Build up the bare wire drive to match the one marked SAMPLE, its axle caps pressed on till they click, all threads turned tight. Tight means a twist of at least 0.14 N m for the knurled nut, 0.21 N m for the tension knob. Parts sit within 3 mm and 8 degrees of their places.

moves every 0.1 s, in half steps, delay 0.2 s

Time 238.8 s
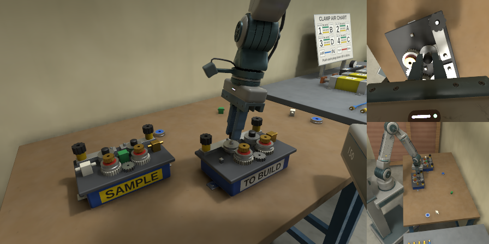C524 R527561365483599496474499596017e558428327

R500522500
R500520500
R500520500
R501520498
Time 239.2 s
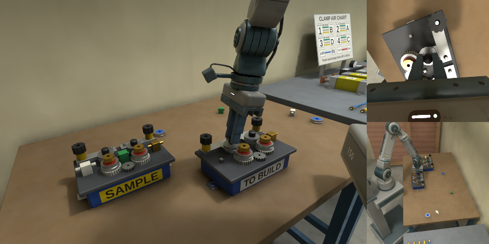C524 R527565365483599496474499597017e556429329

R501518498500500500500
hold
hold
R501504498
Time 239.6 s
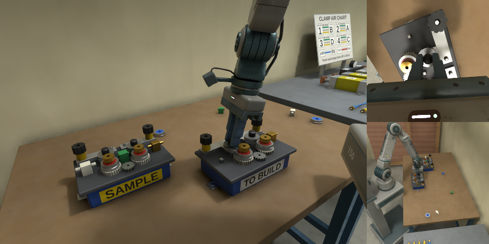C524 R527566365483598496474499597017e555430330

R501496498
R501494498
hold
hold
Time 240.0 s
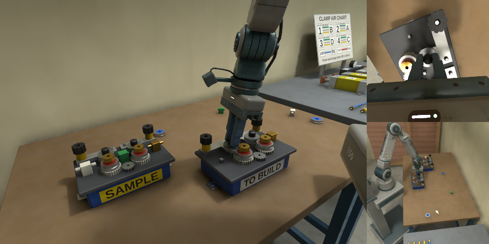C524 R527566365483599496474499597017e555430330

R503494499500500500510
R503494499500500500505
hold
hold
hold
